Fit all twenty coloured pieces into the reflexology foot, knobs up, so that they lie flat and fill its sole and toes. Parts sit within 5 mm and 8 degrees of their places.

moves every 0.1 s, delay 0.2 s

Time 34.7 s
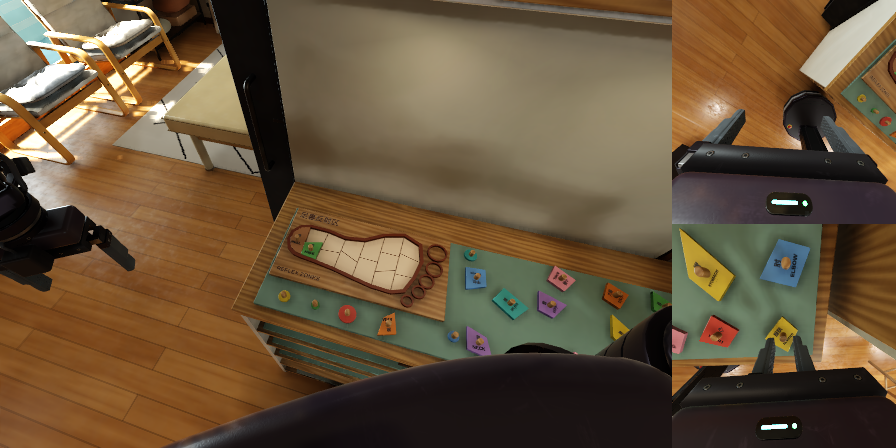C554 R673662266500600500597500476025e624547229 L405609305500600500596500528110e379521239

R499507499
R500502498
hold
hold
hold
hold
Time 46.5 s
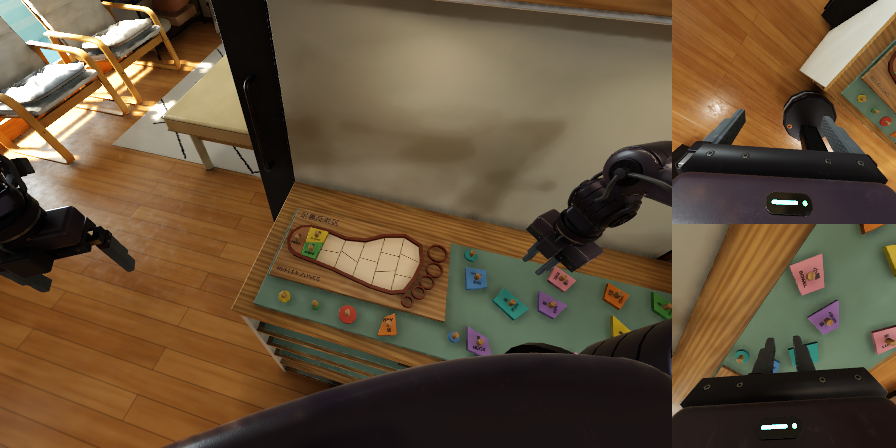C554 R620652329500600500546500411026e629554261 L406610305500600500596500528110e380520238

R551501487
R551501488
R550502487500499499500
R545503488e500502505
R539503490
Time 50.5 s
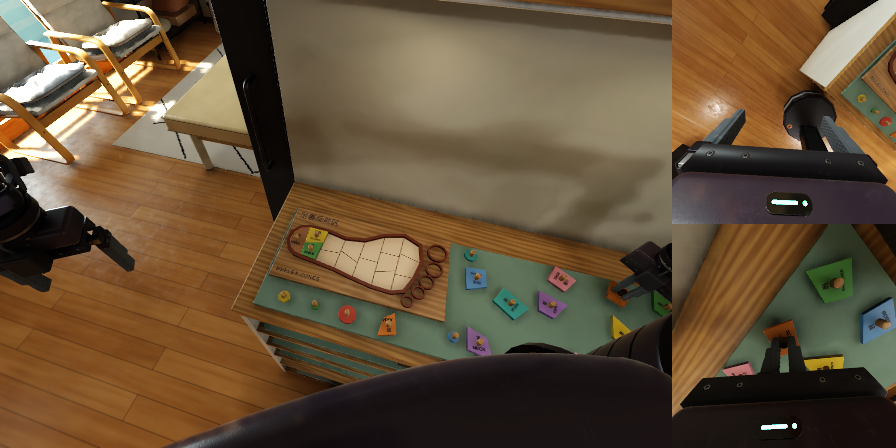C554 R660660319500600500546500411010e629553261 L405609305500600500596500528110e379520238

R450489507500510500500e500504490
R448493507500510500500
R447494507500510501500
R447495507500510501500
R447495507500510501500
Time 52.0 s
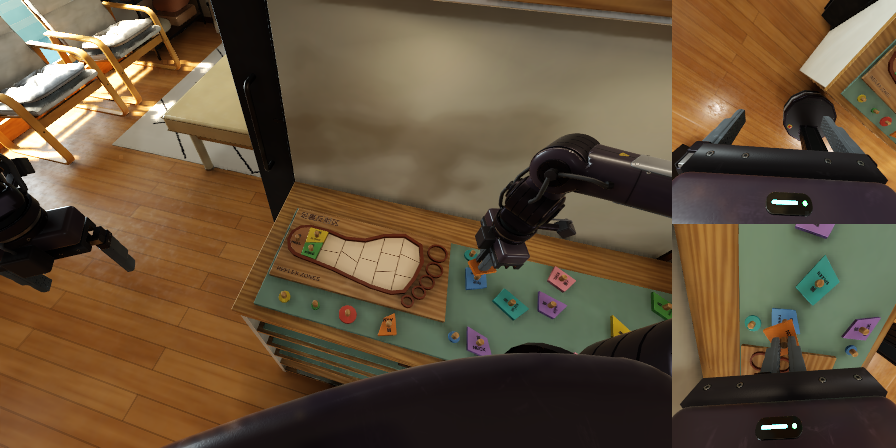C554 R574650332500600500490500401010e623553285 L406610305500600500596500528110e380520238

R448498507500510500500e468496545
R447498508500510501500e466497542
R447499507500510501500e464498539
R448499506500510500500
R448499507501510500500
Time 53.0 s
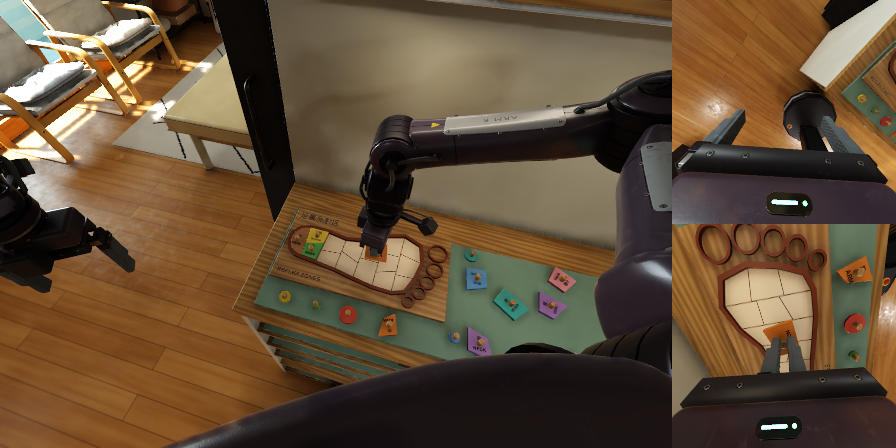C554 R516651341500600500453500412010e581552323 L406610305500600500596500528110e380520237

R459510505501509501500
R471515504501507501500
R486517502
R497515500
R502509499
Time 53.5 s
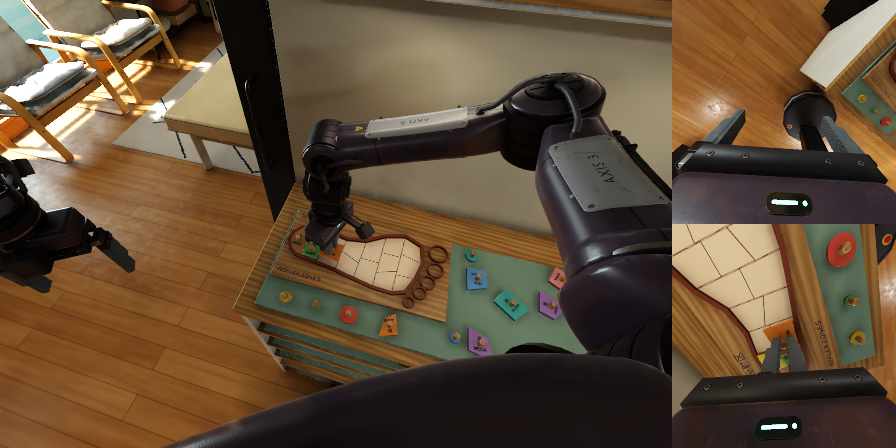C554 R497656344500600500441500419010e563558328 L406610304500600500596500528110e381520237

hold
hold
hold
hold
hold
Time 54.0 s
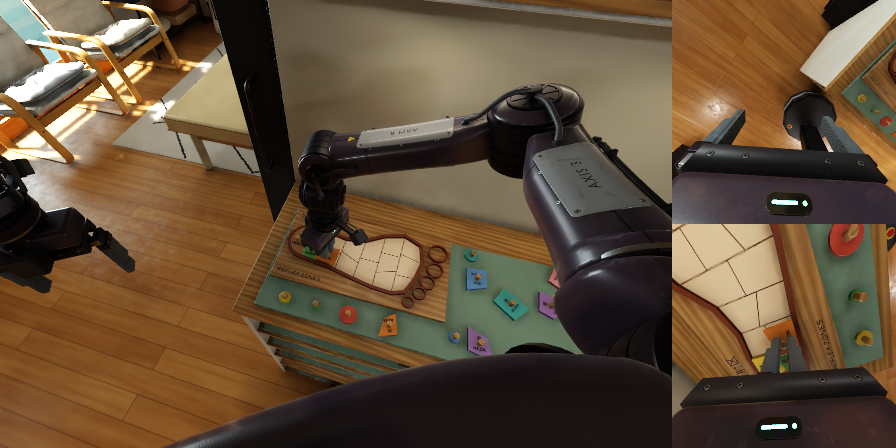C554 R497660344500600500441500419010e562560328 L406610304500600500596500528110e380520237

R502499500
R503499500500501500500
hold
R501500499500500500500
hold
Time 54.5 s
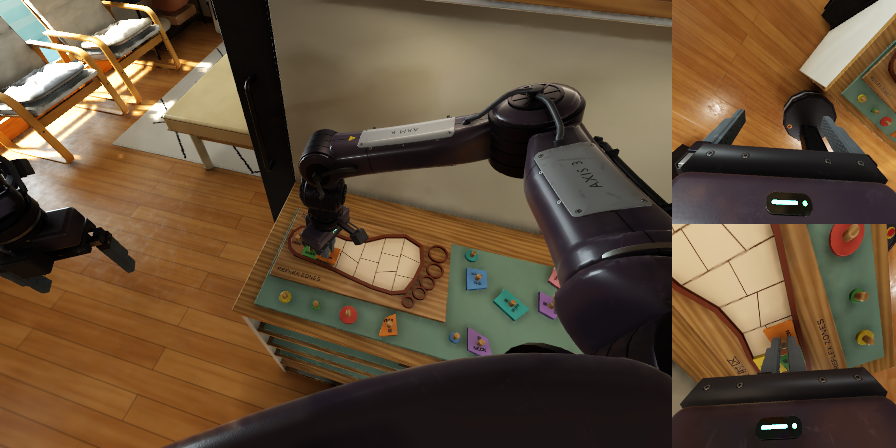C554 R497660344500600500441500419010e562560328 L406610304500600500596500528110e380520237

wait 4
R502500499
R502501499
R502503499
R501505499
R501505499
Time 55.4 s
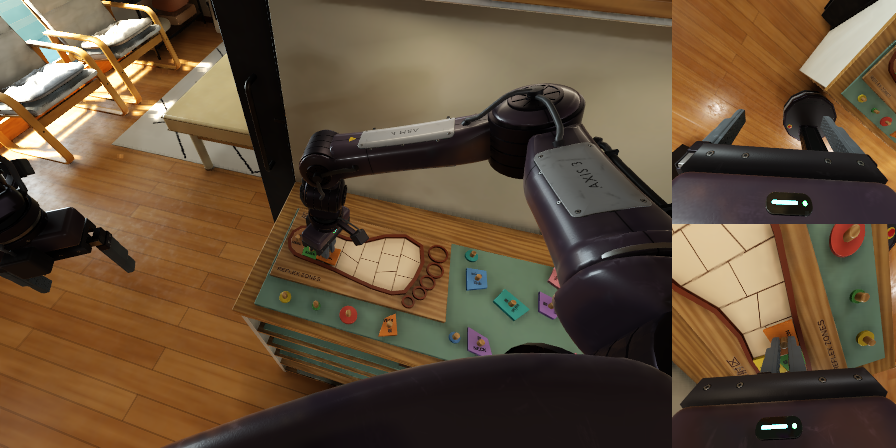C554 R497660344500600500441500419010e562560328 L406610304500600500596500528110e380520237

R501504499
R501503499
R501502499500500500515
hold
hold
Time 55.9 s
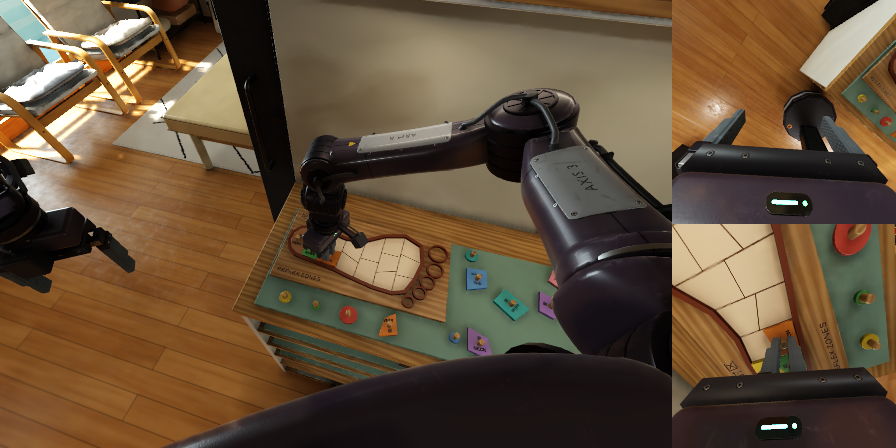C554 R497663344500600500441500419010e562561327 L406610304500600500596500528110e380520237

hold
hold
hold
hold
hold
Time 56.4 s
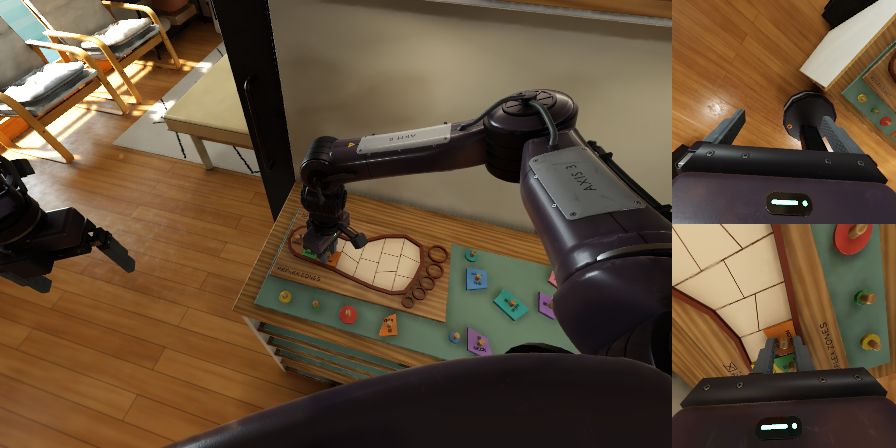C554 R497663344500600500441500419025e562561327 L406610304500600500596500528110e380520237

R501490499e499492501
R505480498
R521480497500499500500
R538485495500498500500
R549489495500497500500
R553492494500497500500
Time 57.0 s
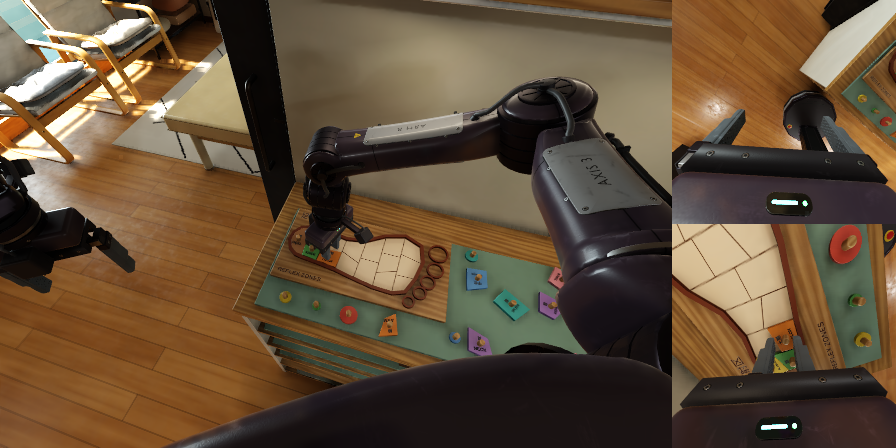C554 R504656343500600500442500419025e572556326 L406610304500600500596500528110e381520237

R553494494500497500500e545491483
R553495493500497500500e542492480
R553496493500497500500e542494476
R553497493500497500500
R553497494500497500500
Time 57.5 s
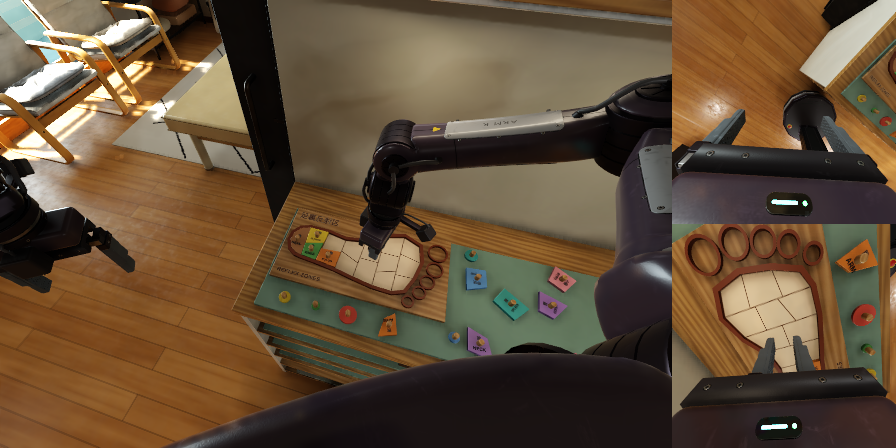C554 R535652340500600500447500415025e597552315 L406610305500600500596500528110e380520237

R553497494499497499500
R553498494500497499500
R553498494500497500500
R553498493500498500500
R553499493500498500500
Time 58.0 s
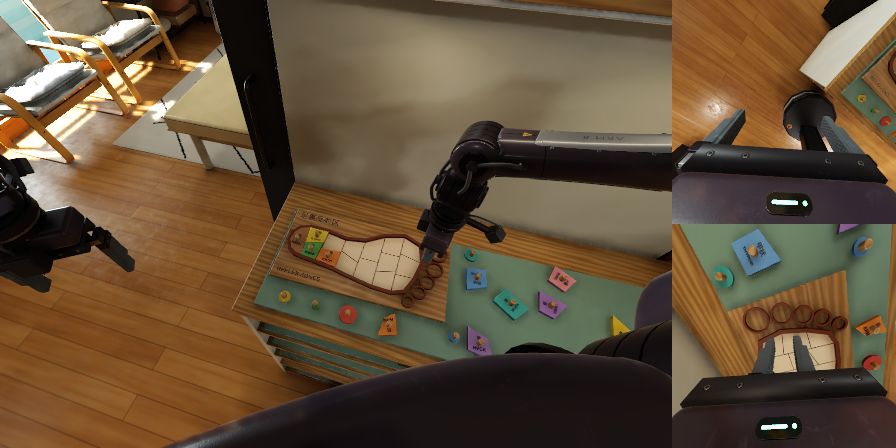C554 R564651337500600500452500412025e617552295 L406609305500600500596500528110e380520238

R552499493500497499500
R552499494500497499500
R552500494500497500500
R553500493500497500500
R552500494500497499500
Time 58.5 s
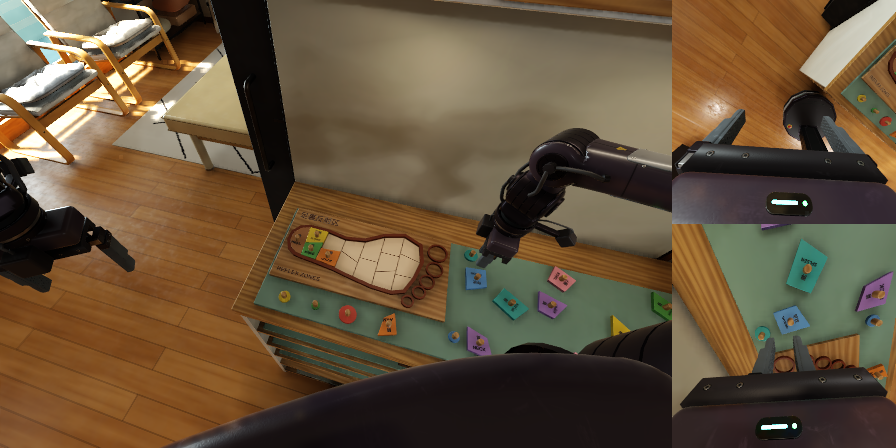C554 R590651334500600500456500410025e626553274 L406609305500600500596500528110e380520238

R552501494500497499500e503503479
R552502493500498500500e503504483
R551502494500498500500e501503488
R546503494500497499500
R539504495501497499500
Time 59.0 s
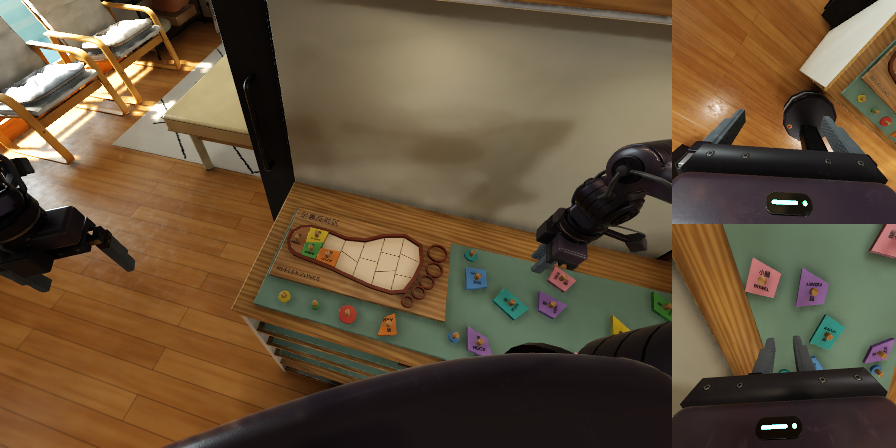C554 R619652331499600500461499408025e629554263 L406609305500600500596500528110e380520238

R528505496501497499500
R517504497500497500500
R507502498
R502500499
hold
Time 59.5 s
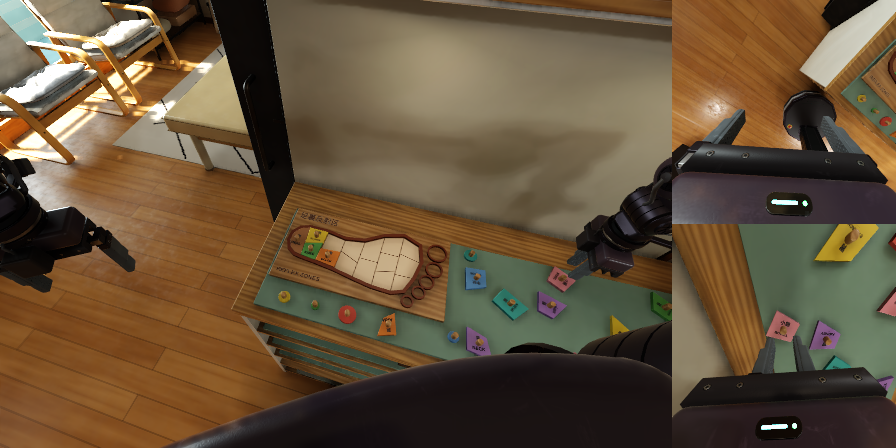C554 R636655329499600500466499406025e628554263 L405610305500600500596500528110e379520238

hold
hold
hold
R497499499
hold
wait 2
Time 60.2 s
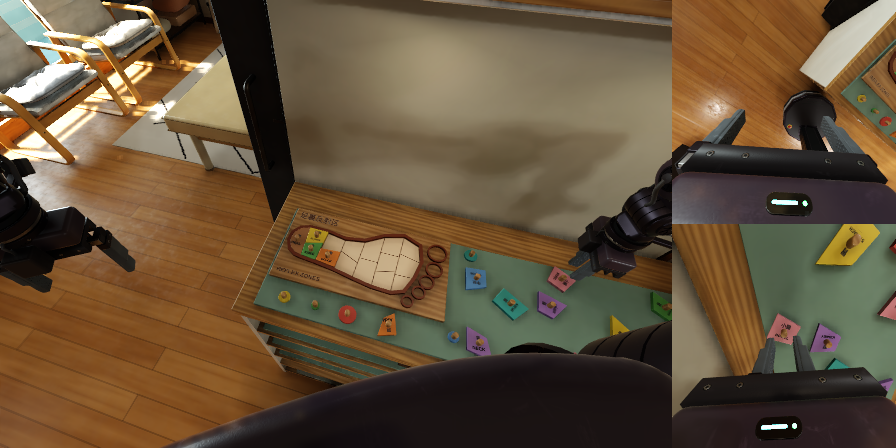C554 R635655329500600500466500406025e629554263 L405610305500600500596500528110e379520238

R499508498
R498517498501500499500
R498519499
R499517500
R500513499500500500500
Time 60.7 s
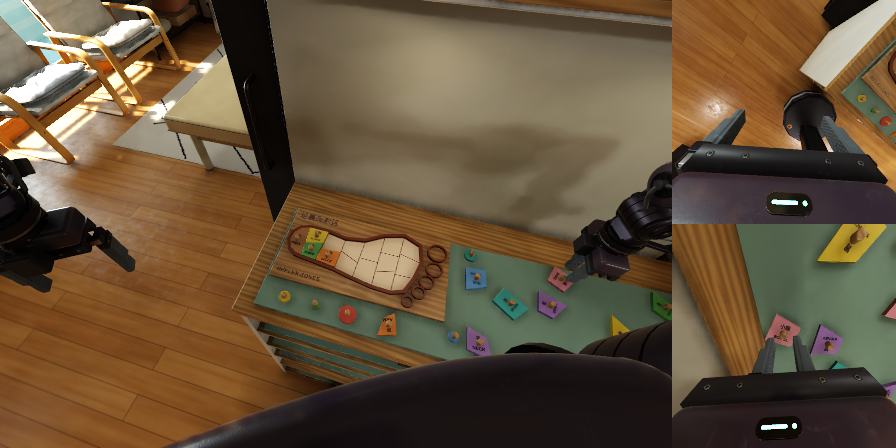C554 R635661329500600500466500406025e628554265 L405610305500600500596500528110e380520238

R500507498
R499502499
hold
R499499499
hold
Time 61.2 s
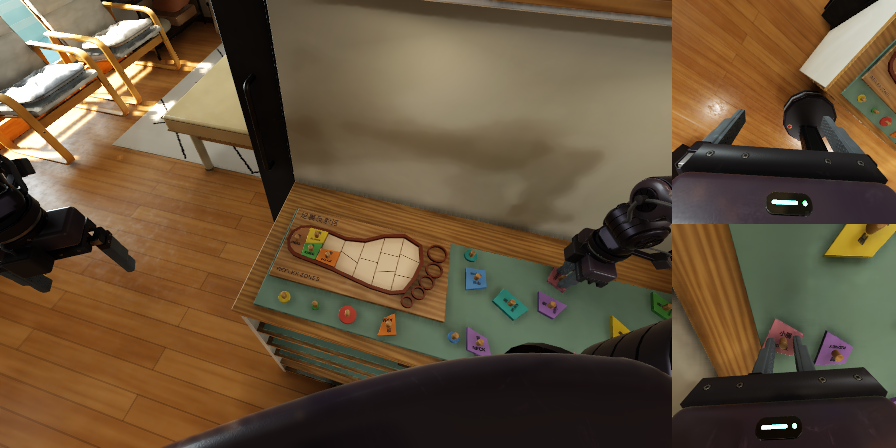C554 R635666329500600500466500406025e628554268 L405610305500600500596500528110e380520238

R499499499500500500475
hold
hold
hold
hold
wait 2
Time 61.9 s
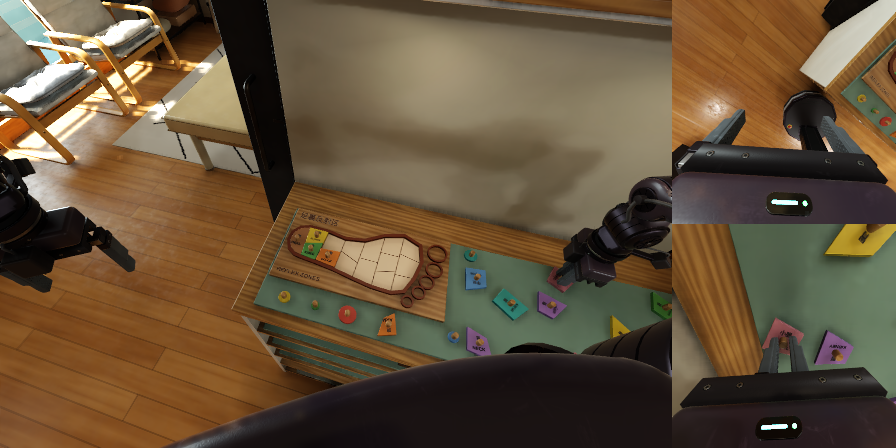C554 R635666329500600500466500406011e628554268 L405610305500600500596500528110e380520238

hold
R500488499
R497478499500499500500
R482476501500491500500
R465479504500482500500
R454484507500479500500
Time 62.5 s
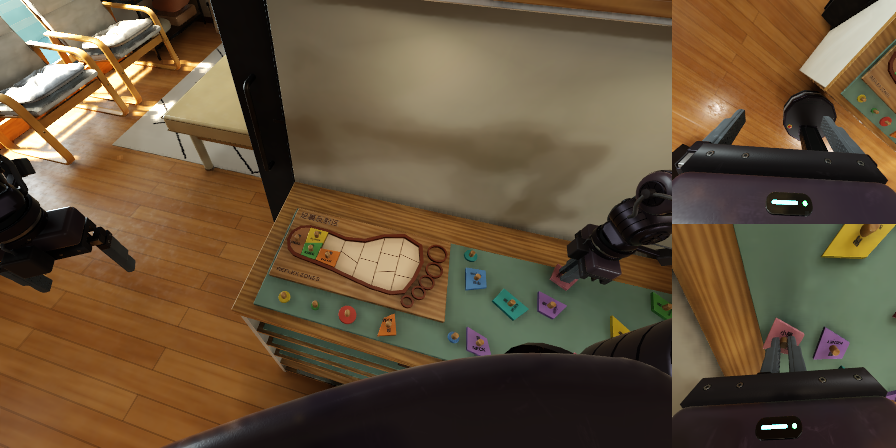C554 R633660329500600500468500405011e628554264 L405610305500600500596500528110e379520238

R448489508499478500500
R446492509499477500500
R447493509500477500500
R447494508500477501500
R446495507500477501500
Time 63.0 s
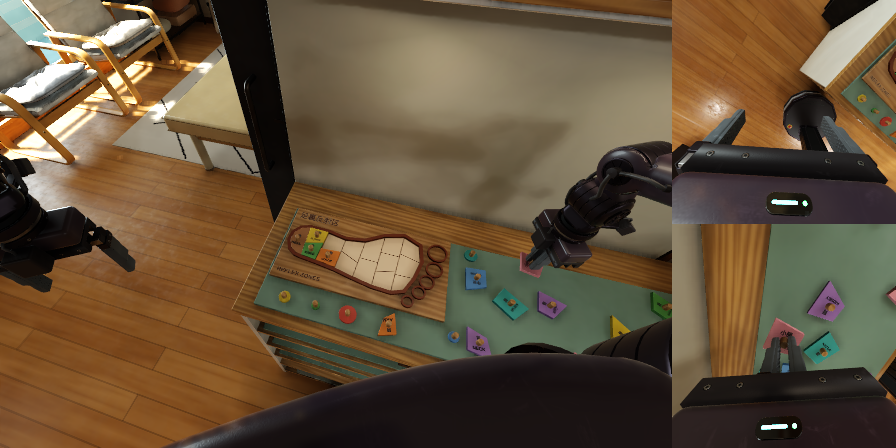C554 R604653335501600500514500401011e627553271 L406610305500600500596500528110e380520238

R446495508500477500500
R446496509500478500500
R446496509500478500500e481496540 Le501499502
R446497508500477500500e477494541
R447496509501477501500e474496540
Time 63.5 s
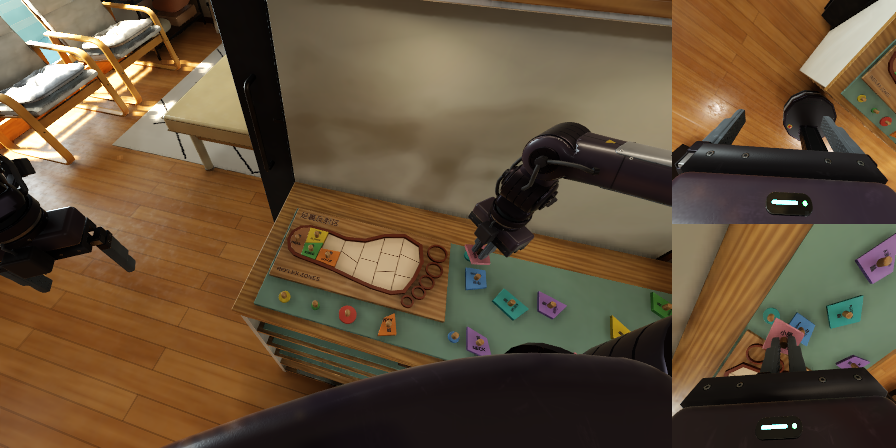C554 R574651340500600499555499417011e620552290 L406610305500600500596500528110e380520238

R446497508500478501500e469497539
R446498508500478500500e464497540
R446499508500477500500e460498538
R446499509500477501500e460499534
R447499508500477501500e457498530
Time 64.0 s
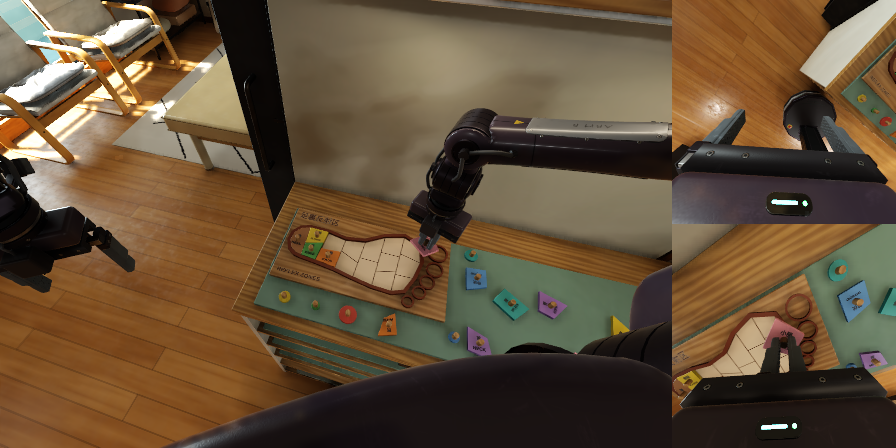C554 R548650345501600500583499445011e602550311 L406610305500600500596500528110e380520238

R447500508501477500500 Le500503502
R447501509501478500500
R447502509500478500500
R449504508500478501500
R457511506501479501500
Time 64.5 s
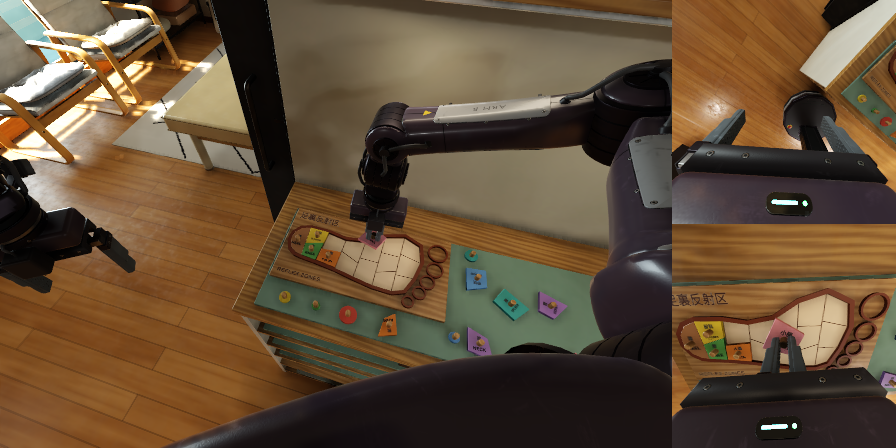C554 R515651351501600500599499490011e577551325 L406610305500600500596500528110e380520237

R469516505501483500500
R484517502500490500500
R497516500e488507501
R502510500501500501500
hold
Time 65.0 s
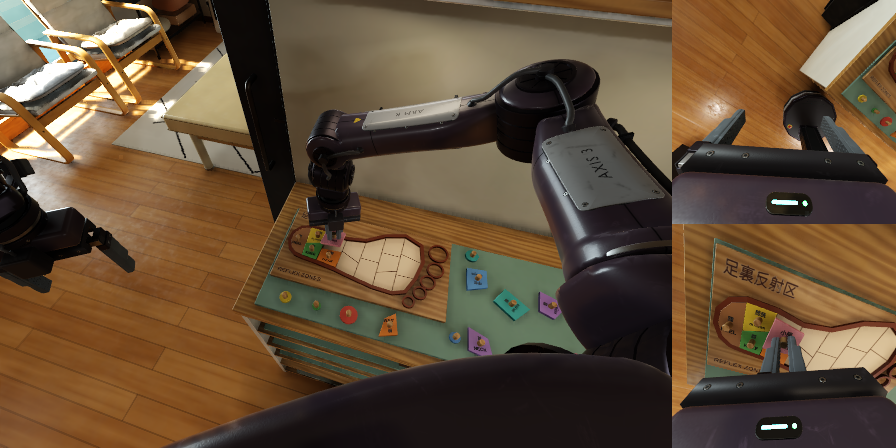C554 R501659353501600499599499515011e561554328 L406610304500600500596500528110e381520237

hold
hold
hold
hold
R502499499
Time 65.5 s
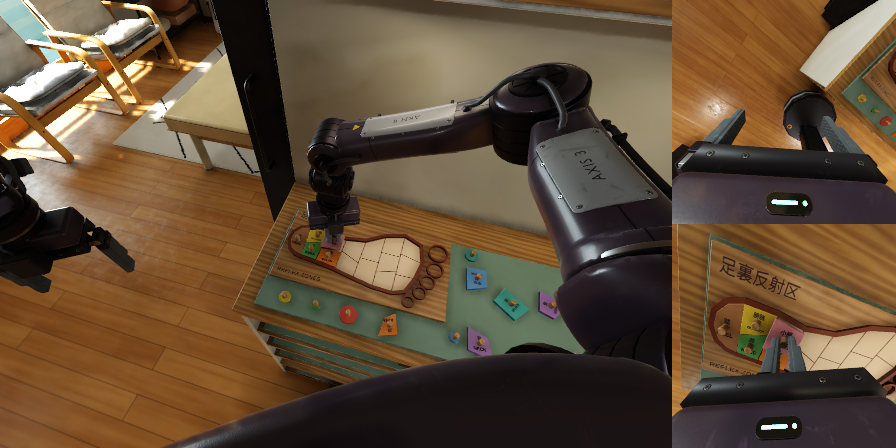C554 R501659353500600500599500515011e561554328 L406610304500600500596500528110e380520237

R503500499
hold
R502499499
hold
hold
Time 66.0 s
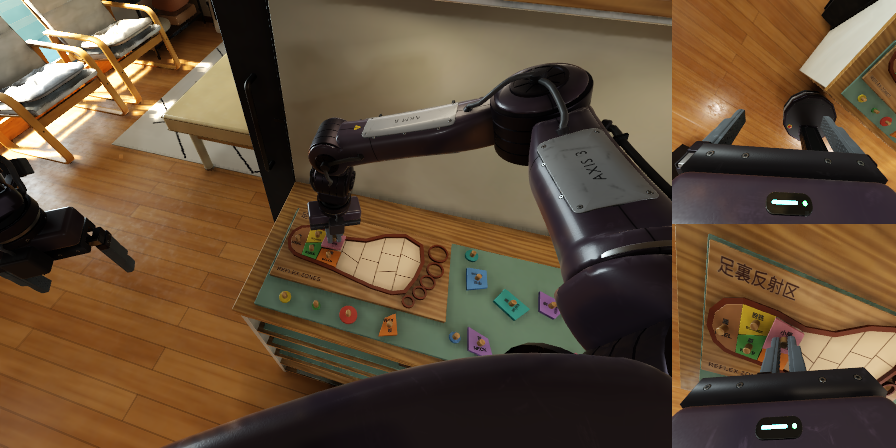C554 R501659353500600500599500515011e562554328 L406610304500600500596500528110e380520237

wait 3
R501501499
R501503499
R501504499
R501505499
R501505499
R502504499
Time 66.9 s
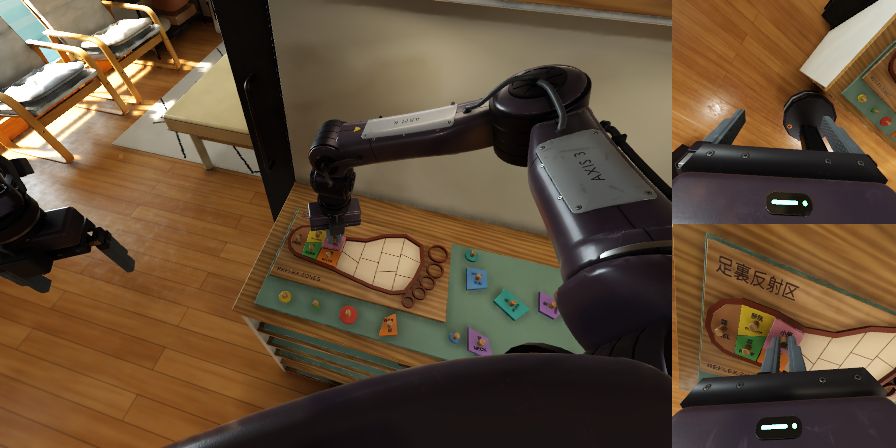C554 R501661353500600500599500515011e561555328 L406610304500600500596500528110e380520237

R502503499
R501502499500500500515
hold
hold
hold
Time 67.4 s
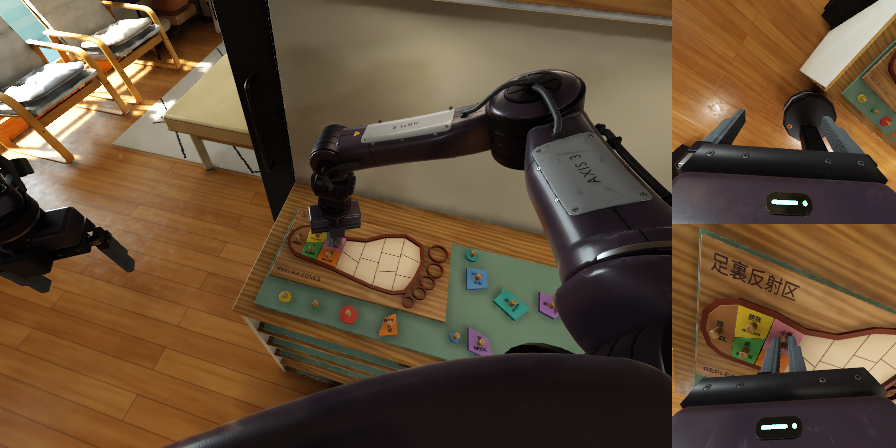C554 R502663353500600500599500515011e561556328 L406610305500600500596500528110e380520237

hold
hold
R501499499
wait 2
R502489499
R506480498
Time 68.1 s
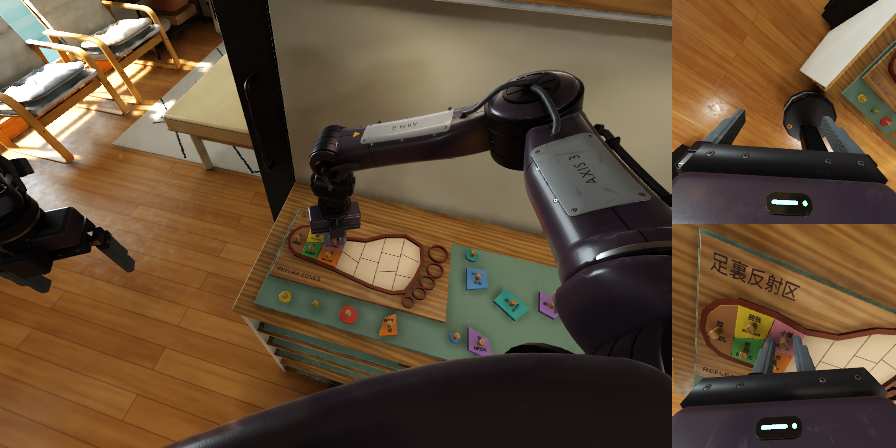C554 R502663353500600500599500515026e561556328 L406610304500600500596500528110e380520237

R521481492
R538486485
R548490483
R552493482e546491485
R552495481
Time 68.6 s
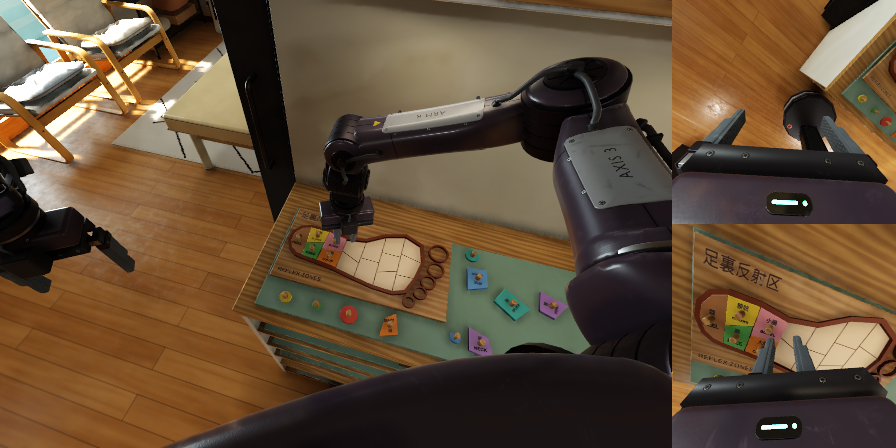C554 R516655348500600500599500515026e578551325 L406610304500600500596500528110e380520237

R551496481
R551497481
R551496482500499500500
R551497481
R551497481
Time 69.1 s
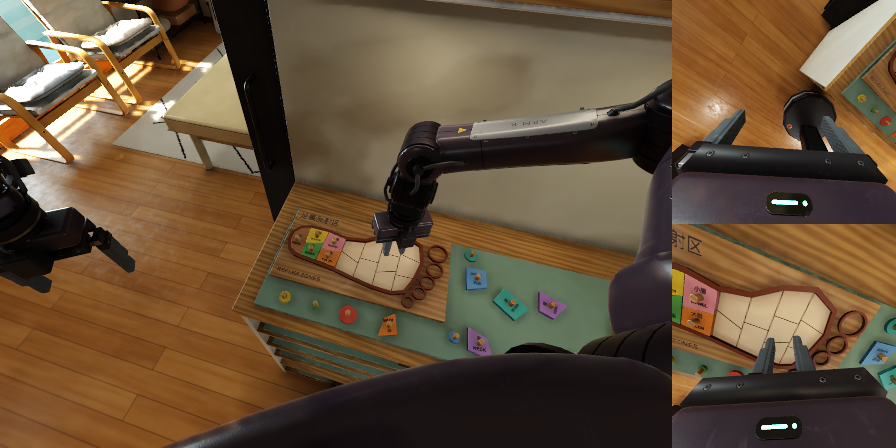C554 R541653339500600500599500515026e604549310 L406610305500600500596500528110e380521237

R552498481
R551498481
R550498481
R551498481
R551498481
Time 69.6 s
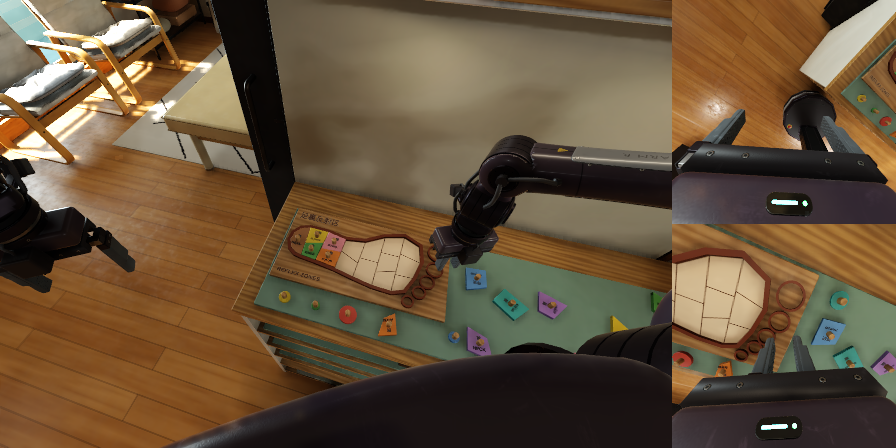C554 R569652329499600500599500516026e623552284 L406610305500600500596500528110e380521238

R551499481
R551499481
R551499481500499499500
R550499481
R551499481
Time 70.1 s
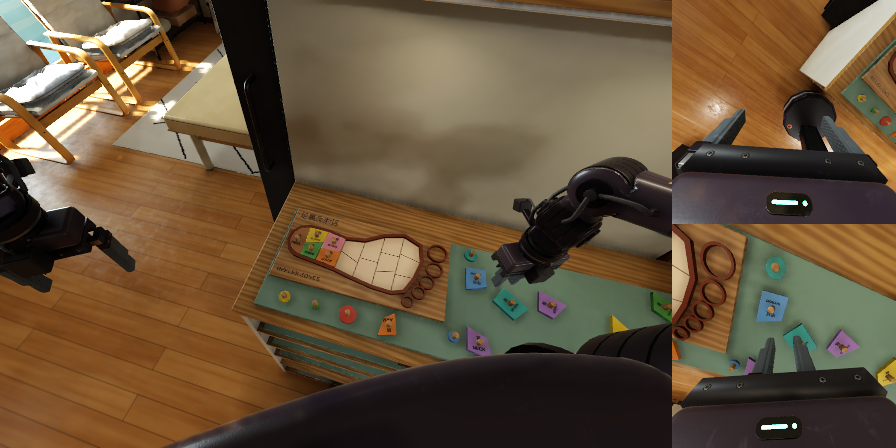C554 R600651318500600500599500516026e629556256 L405610305500600500596500528110e380521238

R551499481
R550499481
R550500481
R550500481e498498488
R551500482e499498492
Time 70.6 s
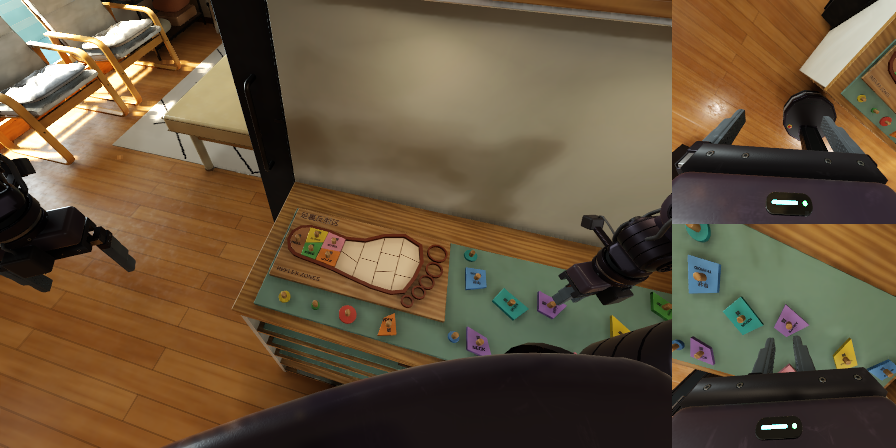C554 R628651308500600500599500517026e628553240 L405610305500600500596500528110e380521238

R551500481e500497496
R550500481e500496499
R550501481500499500500e502497505
R550502481e502500509
R549502481
